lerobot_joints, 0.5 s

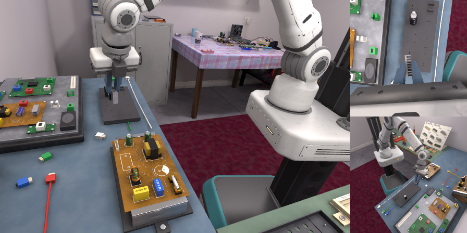R joints -15 37 87 -26 53 94, 676 87 109, 17 -32 -93, -89 -45 -1, 13. Torso joints 428. Camera 566 654 358, -12 -85 -51, -99 8 9
{"j1.pos": -15.4, "j2.pos": 37.4, "j3.pos": 87.3, "j4.pos": -26.5, "j5.pos": 53.5, "j6.pos": 94.1, "grip.pos": 12, "t1.pos": 427.9}

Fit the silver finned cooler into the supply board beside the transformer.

{"j1.pos": -18.4, "j2.pos": 29.4, "j3.pos": 99.1, "j4.pos": -19.6, "j5.pos": 34.7, "j6.pos": 45.6, "grip.pos": 0, "t1.pos": 427.9}
